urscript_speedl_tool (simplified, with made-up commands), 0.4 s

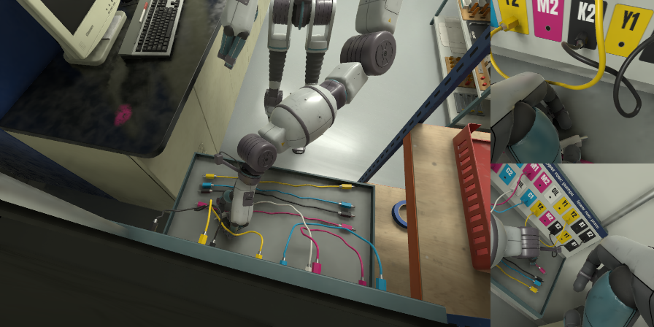R -63 408 513, -31 95 1, -24 -7 -97, 17, tips 24 32 133, 25 84 135, 8 55 93. L -128 737 197, -59 81 -5, -26 -13 96, 13, tips 24 -34 133, 26 -81 134, 9 -54 93. Base. Camera 1539, -7 88 46, 100 7 0

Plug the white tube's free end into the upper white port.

right: speedl(in_tool([0.000, 0.000, 0.000, 0.00, 0.00, 0.00]), a=5)
right: rq_move(219)
right: set_thumb([0.000, 0.000, 0.000])
right: set_index([0.000, 0.000, 0.000])
right: set_middle([0.000, 0.000, 0.000])
left: speedl(in_tool([0.003, 0.002, -0.006, 0.00, 0.00, 0.00]), a=5)
left: rq_move(233)
left: set_thumb([0.000, -0.009, 0.000])
left: set_index([0.000, 0.009, 0.001])
left: set_middle([0.000, 0.000, 0.000])
set_base([0.000, 0.000, 0.000])
